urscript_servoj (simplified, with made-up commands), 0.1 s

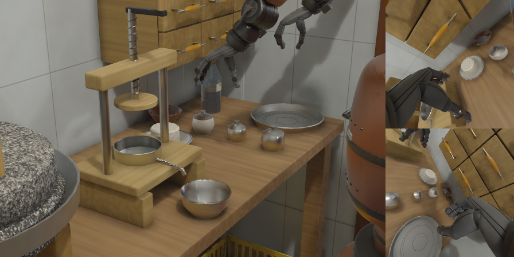R joints 65 22 42 137 32 -15 -77, 393 -292 271, 0 0 -100, 99 10 0, 31, tips 13 18 104, 18 61 105, 3 63 105, -10 62 102. L joints -51 64 -41 104 -7 -4 38, 535 -11 225, 0 0 -100, -100 0 0, 81, tips 13 10 103, 18 -89 104, 3 -89 105, -11 -90 102. Torso joints 212. Camera 160 1350 647, 29 -89 -36, -95 -31 -1
right: servoj([1.1300, 0.3760, 0.7363, 2.3905, 0.5638, -0.2704, -1.3362])
right: rq_move(156)
right: set_thumb([0.013, 0.018, 0.104])
right: set_index([0.018, 0.061, 0.105])
right: set_middle([0.003, 0.063, 0.105])
right: set_ring([-0.010, 0.062, 0.102])
left: servoj([-0.8898, 1.1218, -0.7173, 1.8212, -0.1239, -0.0746, 0.6644])
left: rq_move(0)
left: set_thumb([0.013, 0.010, 0.103])
left: set_index([0.018, -0.089, 0.104])
left: set_middle([0.003, -0.089, 0.105])
left: set_ring([-0.011, -0.090, 0.102])
set_torso([0.212])

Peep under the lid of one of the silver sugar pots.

right: servoj([1.0811, 0.4223, 0.7188, 2.4090, 0.5458, -0.3424, -1.3103])
right: rq_move(192)
right: set_thumb([0.013, 0.029, 0.102])
right: set_index([0.018, 0.053, 0.104])
right: set_middle([0.003, 0.058, 0.104])
right: set_ring([-0.010, 0.060, 0.102])
left: servoj([-0.8936, 1.1225, -0.7191, 1.8234, -0.1223, -0.0754, 0.6655])
